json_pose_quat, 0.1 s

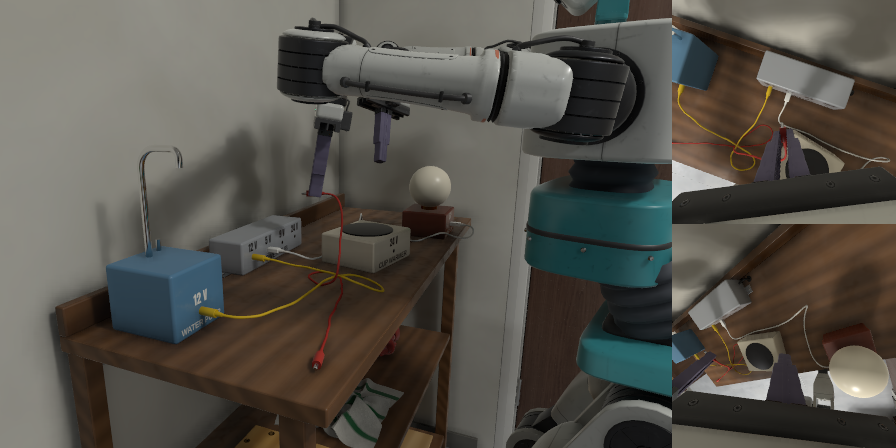R 548 -112 199, -19 36 -91, -34 -90 -29, 0. L 523 148 158, 12 12 -99, 68 -73 0, 11. Base. Camera -95 841 314, 61 -75 -24, -77 -63 0
{"right": {"position": [0.548, -0.112, 0.199], "rotation": [0.167, -0.966, 0.153, 0.123], "gripper": 0.000}, "left": {"position": [0.523, 0.148, 0.158], "rotation": [0.032, -0.928, -0.363, -0.080], "gripper": 0.011}, "base": [0.000, 0.000, 0.000]}

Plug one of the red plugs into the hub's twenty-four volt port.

{"right": {"position": [0.548, -0.113, 0.199]}, "left": {"position": [0.531, 0.147, 0.147], "rotation": [0.030, -0.938, -0.335, -0.080], "gripper": 0.000}}
